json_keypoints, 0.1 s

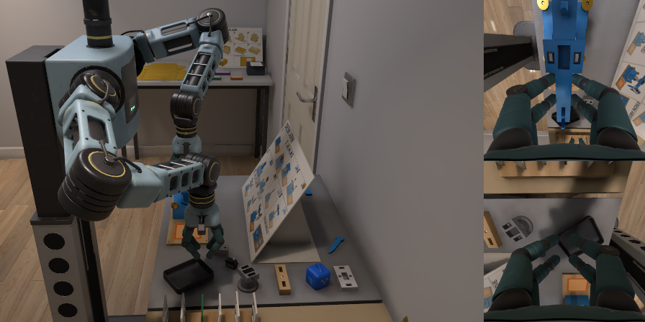R 303 -259 913, 0 1 -100, -100 0 0, 13, tips 18 -14 131, 19 15 131, -19 15 131, -19 -15 131. L 255 19 969, -1 0 -100, 100 1 -1, 17, tips 18 16 130, 19 -18 131, -19 -18 130, -19 16 130. Base. Camera 325 -1142 1572, 7 90 -43, 100 -7 2
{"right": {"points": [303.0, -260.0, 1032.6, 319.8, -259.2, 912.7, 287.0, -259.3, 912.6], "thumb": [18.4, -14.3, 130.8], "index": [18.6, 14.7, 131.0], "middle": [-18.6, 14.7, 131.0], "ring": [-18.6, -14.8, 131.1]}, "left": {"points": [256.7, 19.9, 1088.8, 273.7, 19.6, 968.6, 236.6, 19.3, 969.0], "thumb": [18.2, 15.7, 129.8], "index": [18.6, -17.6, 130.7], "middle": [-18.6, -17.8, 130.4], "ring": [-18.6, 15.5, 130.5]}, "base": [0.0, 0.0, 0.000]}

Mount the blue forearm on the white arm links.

{"right": {"points": [302.8, -260.0, 1032.7, 319.7, -259.2, 912.8, 286.9, -259.3, 912.6], "thumb": [18.4, -14.5, 130.8], "index": [18.6, 15.0, 131.1], "middle": [-18.6, 14.3, 131.2], "ring": [-18.6, -14.1, 131.4]}, "left": {"points": [256.6, 19.9, 1082.8, 266.3, 19.6, 962.7, 243.9, 19.4, 962.9], "thumb": [18.2, -5.6, 119.7], "index": [18.6, 20.1, 106.8], "middle": [-18.6, 18.9, 106.7], "ring": [-18.6, -19.4, 108.6]}, "base": [0.2, -0.1, 0.000]}
